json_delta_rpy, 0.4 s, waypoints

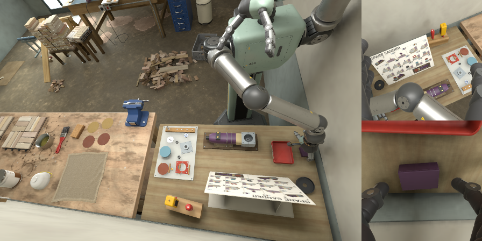R 513 179 32, -3 21 -98, -100 5 4, 82, tips 0 -53 145, 23 102 129, 0 47 147, -23 103 129. L 388 -186 707, 69 -39 -61, -58 -80 -15, 126, tips 0 76 145, 23 -74 147, 0 -74 147, -23 -74 147. Base. Camera 824 -321 1087, -50 -15 -85, 6 98 -21

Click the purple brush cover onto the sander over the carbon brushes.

{"right": {"position": {"x": 0.6, "y": 1.0, "z": -7.3}, "rotation": {"roll": 0.0, "pitch": 0.1, "yaw": -1.0}, "grip": 0.56, "thumb": {"thumb_x": 0.0, "thumb_y": 1.8, "thumb_z": 0.1}, "index": {"index_x": 0.0, "index_y": 1.0, "index_z": 0.0}, "middle": {"middle_x": 0.0, "middle_y": -3.7, "middle_z": 0.0}, "ring": {"ring_x": 0.0, "ring_y": -1.0, "ring_z": 0.0}}, "left": {"position": {"x": 0.0, "y": -0.2, "z": 0.0}}}
